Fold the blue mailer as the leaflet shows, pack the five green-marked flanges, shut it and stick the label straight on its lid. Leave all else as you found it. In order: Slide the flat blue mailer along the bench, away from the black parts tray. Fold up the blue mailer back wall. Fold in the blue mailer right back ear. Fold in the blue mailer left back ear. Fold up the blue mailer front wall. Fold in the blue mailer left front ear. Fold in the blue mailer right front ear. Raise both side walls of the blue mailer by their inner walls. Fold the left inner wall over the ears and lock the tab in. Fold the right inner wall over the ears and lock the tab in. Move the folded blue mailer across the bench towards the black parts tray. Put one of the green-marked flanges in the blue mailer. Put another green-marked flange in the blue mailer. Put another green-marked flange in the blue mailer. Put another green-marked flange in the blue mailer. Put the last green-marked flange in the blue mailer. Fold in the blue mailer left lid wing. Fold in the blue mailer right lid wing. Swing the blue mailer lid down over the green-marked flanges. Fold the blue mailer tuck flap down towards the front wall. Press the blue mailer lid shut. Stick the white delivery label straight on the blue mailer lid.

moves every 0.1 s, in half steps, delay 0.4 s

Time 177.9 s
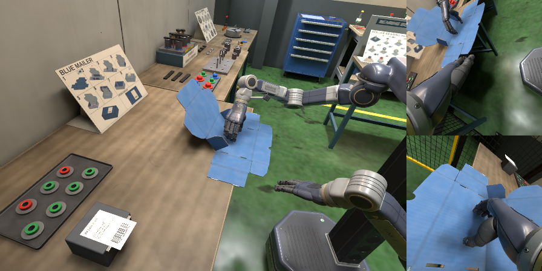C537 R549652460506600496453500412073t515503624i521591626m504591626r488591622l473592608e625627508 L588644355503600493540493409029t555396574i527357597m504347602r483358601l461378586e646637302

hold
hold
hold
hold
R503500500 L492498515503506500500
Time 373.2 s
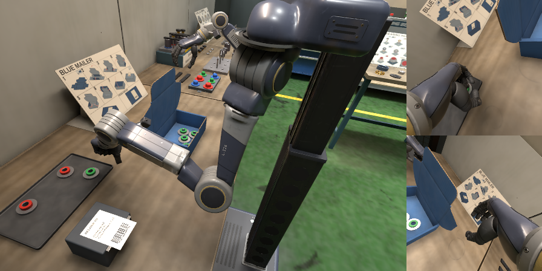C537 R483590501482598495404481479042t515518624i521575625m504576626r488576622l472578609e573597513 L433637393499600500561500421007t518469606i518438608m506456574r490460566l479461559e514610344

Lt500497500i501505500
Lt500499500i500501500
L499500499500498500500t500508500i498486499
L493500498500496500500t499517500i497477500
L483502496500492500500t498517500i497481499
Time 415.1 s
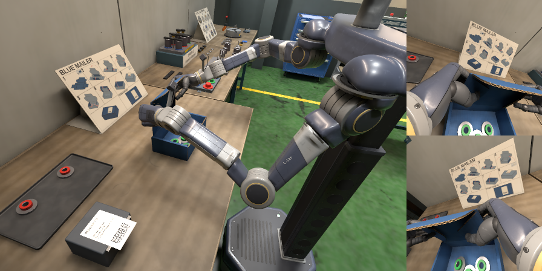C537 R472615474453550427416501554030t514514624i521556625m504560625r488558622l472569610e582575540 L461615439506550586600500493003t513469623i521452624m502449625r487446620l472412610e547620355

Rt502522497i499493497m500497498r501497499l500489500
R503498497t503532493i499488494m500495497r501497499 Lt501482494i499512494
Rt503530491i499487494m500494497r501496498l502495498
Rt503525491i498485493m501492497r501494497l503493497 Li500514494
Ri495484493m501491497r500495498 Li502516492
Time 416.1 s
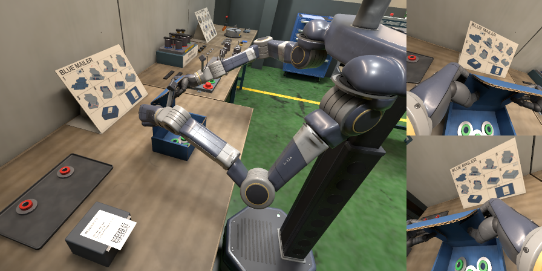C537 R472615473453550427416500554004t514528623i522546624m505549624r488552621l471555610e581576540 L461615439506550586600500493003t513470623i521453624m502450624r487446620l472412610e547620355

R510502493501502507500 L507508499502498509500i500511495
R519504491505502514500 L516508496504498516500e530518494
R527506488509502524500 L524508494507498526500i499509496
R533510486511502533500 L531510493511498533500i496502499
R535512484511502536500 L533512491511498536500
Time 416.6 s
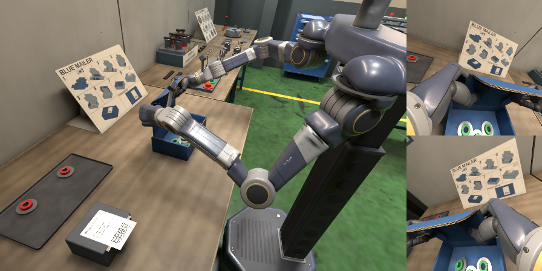C537 R472615473453550427416499554004t514528623i520546624m505548624r488551621l471555610e581577540 L461615439505550587600500494004t513470623i520452624m502450624r487446620l472412610e547621355

R533514486511502536500 L531516493511500536500i497507496
R533516486511502536500 L529518493511500536500t502481494i498510495
R532520487513502534500 L529520493511498536500
R532522487511502533500 L529522493511498536500i499511495
R529524487511500533500 L524524494511498533500
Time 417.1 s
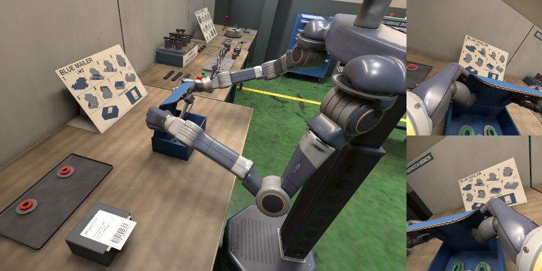C537 R478616471441542431419474553004t514528623i520546624m505548624r488551621l471555610e597604531 L467615437493542590597526495004t513469623i522451625m502450624r487446620l472412610e561628354

R525526488510500534500 L523526495513498534500i500512494
R523526490510500534500 L523528495511498536500
R519524491510502529500e507516434 L517524495509498530500i501513493
R512518492506502521500e501506475 L511520498508498523500
R506512495502500511500 L506512500i500512494
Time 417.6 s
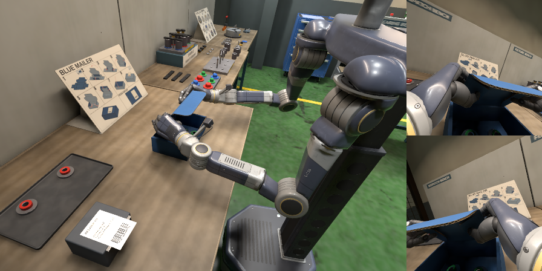C537 R486619469429528435433443548004t514528623i520546624m505548624r488551621l471555610e615629500 L475619434482528594583556500004t513470622i518452624m502450624r487446620l472412610e576634359

Rt505527491m500492496r500497499 Li498508497m503510494r501503498
Li497505498r501504498
hold
Lt502485496i498507497m498507497r500503499
Lt501494499i500503499m498503499r500501499
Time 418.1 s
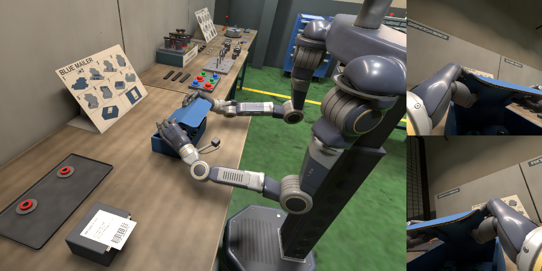C537 R490623467424515436449426543004t514528623i520546624m505548624r488551621l472554610e617633485 L479623433476515596567574505003t513470623i523453624m502450624r487446621l472412610e580635362

L501502504t500501500i501500500m500499500r500499500l500499500
Lt500502500i501498500m501498500r500498500l500498499
L501502504500500500500t500503500i501496500m501497499r500497500l500497499
L503498500496508498500t500504500i501495500m500496499r500496500l500497499
L503494494487516495500t501512501i501483500m500482500r500491500l500492497
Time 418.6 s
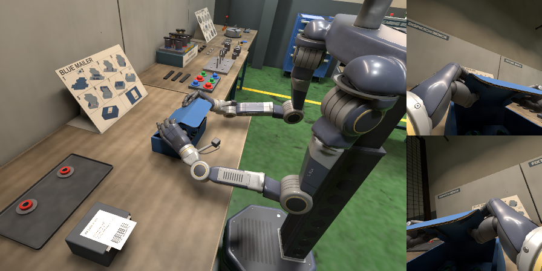C537 R490623467424515436449425543004t514528623i520546624m505548624r487551621l471554610e617633485 L479623433476515596567574505004t513469623i521451625m505449625r487445621l472412610e580635362

L503492492483518494500t502523501i500480501m499478500r499481501l499489495
R500506497 L503494492482520492500t503532500i500475501m498471501r499475501l500490495
Rm500491495r501496499 L503494492482520492500t503531497i498476500r501481501l501493496
L505496490483520494500t503523496m499487500r501486500
L505496490483520494500t501505499r501492500
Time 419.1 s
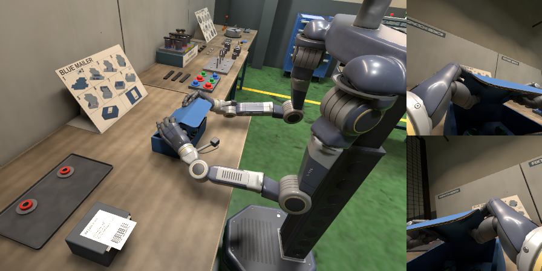C537 R490623467424515436449426543004t514528623i520546624m505548624r487551621l472554610e617633485 L479623433482520596569573498020t513477623i523443625m507441624r487439621l471407608e578634361

Ri499485492m503493495r501496498l502496499 L505494490482520492500t499492502i499497500m499497500
L505494490482520492500t499488503
L503494489483520494500t499489502l500497498e457480471
Rm500490494 L503494489483520494500t499492502
L503492489483518494500t500498501l500499499
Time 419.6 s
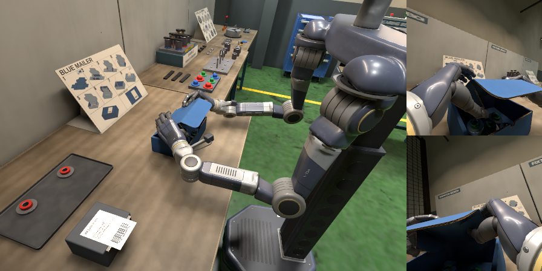C537 R490623467424515436449425543004t514527624i520546624m502548624r488550622l471554610e617633485 L481623431502536593571566473089t517515621i521411625m505411625r487411622l472399604e570632356

L502492490483520494500l499500500
Rm502492496 L502492490482520492500l499501501
L502490490480520494500t500499500l499501501
L502490490482520495500t500496500l500502501
L500490492483520494500t500495500l500504502
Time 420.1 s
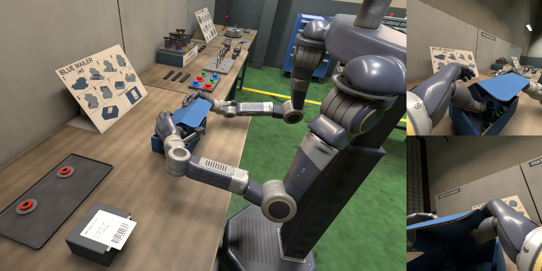C537 R490623467424515436449425543004t514528624i520546624m502548624r488550621l471554610e617633485 L483622428521550584568554450077t515502625i521410625m504409625r488409622l473399604e560627350

L500490492483520494500l500505502
Rt505526491m503491495 L500490492483520494500l500504502
L500490492483518494500
L500494494490512495500
Rm500490494
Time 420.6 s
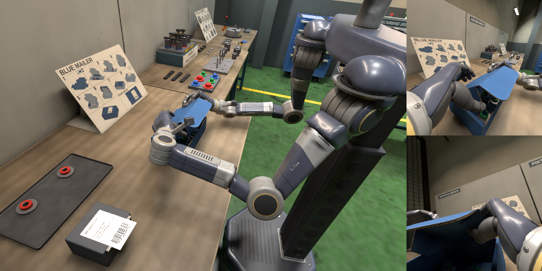C537 R490623467424515436449425543004t514528624i520546624m502548624r488550621l471554610e617633485 L483620425540561568559540430074t515499625i521410625m504409625r488409622l472403606e547618346

hold
hold
hold
hold
L500500497
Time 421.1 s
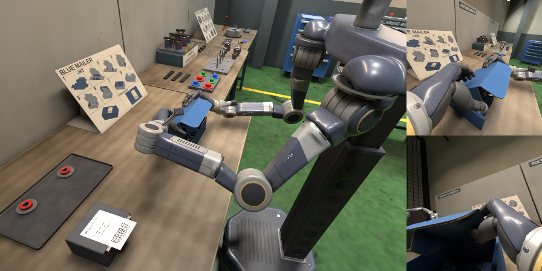C537 R490623467424515436449425543004t514528624i520546624m506548624r488551621l472554610e617633485 L484618423551566555551529419072t515497625i521410625m504409625r488409622l472407608e538611345

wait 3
Ri498485493m499489493 L496490501497500503500
L494476505494496505500
L498454513488490514500e492484486
Ri497487494 L505434517479484525500e491478476
L520430525472480534500e491476473
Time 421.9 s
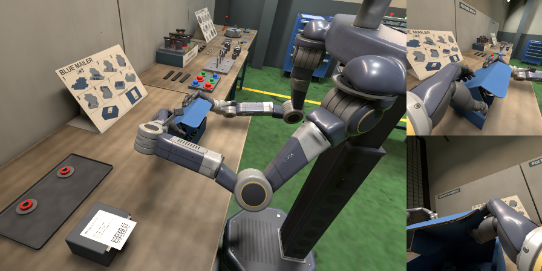C537 R490623467424515436449425543004t514528624i520546624m506548624r488550621l472554610e617633485 L483619423551566555551529419072t515497625i521410625m504409625r488409622l472407608e538611345

L534438534466474540500
L545460543464472544500
Rt505527491i497488494m499489493 L550482552464474544500
L551498559469476540500
L546506558475480532500
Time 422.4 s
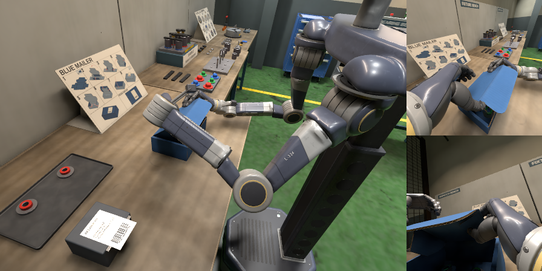C537 R490623468424515436449425543004t515527624i522545624m506547624r488550621l472554610e617633485 L483606427532582548555525420073t515497625i521410625m504409625r488409622l472407608e536606341

Ri498486493m500490493 L533508548484486521500
L520506536492492512500
L511504517
hold
Ri497487494
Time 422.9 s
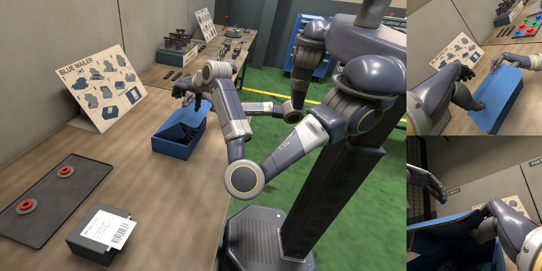C537 R490623467424515436449425543004t514528624i520546624m505548624r488550621l472554610e617633485 L494602440490597522564524427073t515497625i521410625m504409625r488409622l472407608e530599344

L500500497
hold
L501506499
L503514497500502500500
L506522495
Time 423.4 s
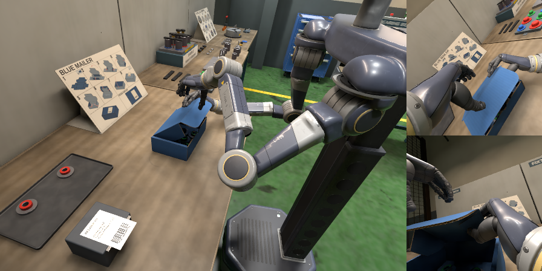C537 R490623467424515436449425543004t515528624i522546624m505548624r488550621l472554610e617633485 L497603445483597518565525428073t515497625i521410625m504409625r488409622l472407608e528599348

L507528493500502500500
L507532496e515516489
L506532497500502500500
L500532497
L494532500
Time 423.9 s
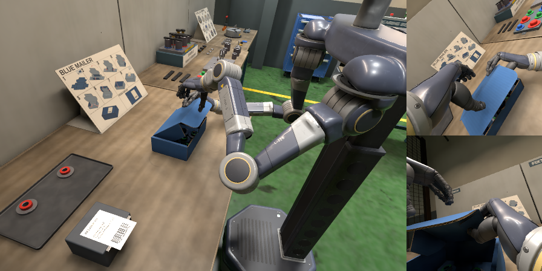C537 R490623467424515436449425543004t515527624i522545624m505548624r488550621l472554610e617633485 L497607445484597518564524427073t515497625i521410625m504409625r488409622l472407608e531602347

Ri497488494l503495498 L489530502t500500499
L481526503
L479524506
L477520508t499499500
Rt506527491i497489495l502496499 L480516505t498498500
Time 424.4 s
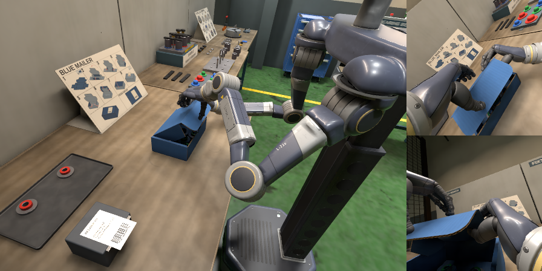C537 R490623467424515436449425543004t515527624i522545624m505548624r488550621l472554610e617633485 L497615445484597518564524427072t515497625i521410625m504409625r488409622l472407608e534605345

L484512504t498497500
hold
Ri498487494m500489493 Lt498496501
hold
Lt497495501
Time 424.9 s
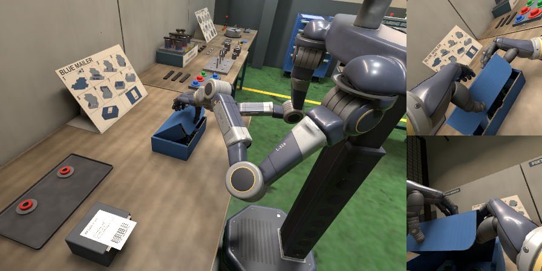C537 R490623467424515436449425543004t515527624i522545624m505548624r488550621l472554610e617633485 L492621446485597518564524427074t516499624i521410625m504409625r488409622l472407608e534606347

Rt505521495i499490496m500492495r500497499l501497499
R500500494497504500500t502507499i500497499m500497499r500499500l500499500e503498503
R502500493497506500500t500499500i500501500m500501500r500501500l500501500e505496509 Lt497494500
R503502494t500499499i500502501m499502500r500502500l500502500e505498509 L497500500
R503502494500500497500t501498499i500504501m500504500r500504500l500503500e504498513 Lt500494500
R504500496503492492500t501497500i500505501m500504500r500504500l501503500e501488543 Lt500493501
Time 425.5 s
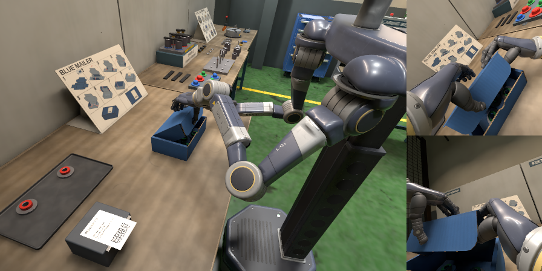C537 R490623467424515436449425543005t514526624i521545624m507547624r488550622l472554610e617633485 L491622447485597518564524427074t515499624i521410625m504409625r488409622l472407608e534607347

R507496499506484486500t502490500i501523500m499518501r501513500l501515500
R508494500509480483500t502482500i501533499m499521501r500522500l501523499 Lt500492501
R508494503511480485500t503475499i499535498m499529501r500526500l499523500 Lt500491500
R510494505509482483500t503474498i499525499m499520501r499526500l499519499
R510494505509482483500t502478497i500513501m499516500l500511499
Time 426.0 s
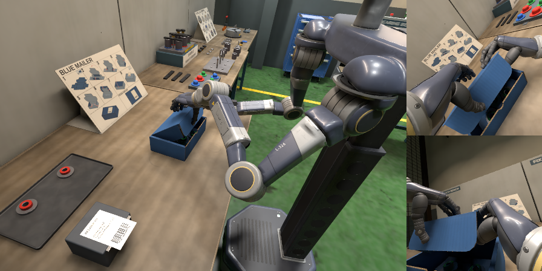C537 R490624467426519435445427541014t513522624i521549625m506552624r488555622l473558610e618631491 L491622447485597518564524427074t514499624i521410625m504409625r488409622l472407608e534607347

R510496502509480483500t499486498m499509500l501506498
R510494502511480485500t500493499l500504499 Lt501492501
R511494503512480486500t505499500l500503499 L503502500
R513494505512480486500t506504501e474436557 L503506500
R513496505512480486500t506507502 L501506499
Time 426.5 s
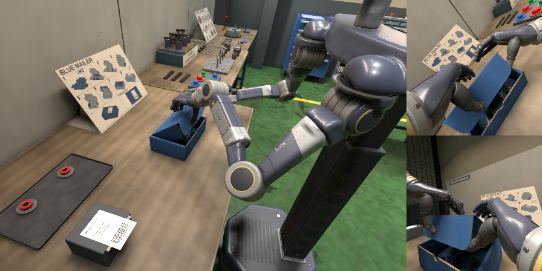C537 R493623467444536425428434522085t514488622i521590625m504586626r487590622l472589609e615620515 L491622446485597518564524427073t514497624i521410625m504409625r488409622l472407608e534606347

R513498505513478488500t502508502 L501504499
R513500505513478488500t500508502 L501504499
R511498506515478486500t497508501 L501504499t500496500
R511496506515478486500t497508501 L503504497t500497500
R511496506515478486500t498508500 L504504499t500498500
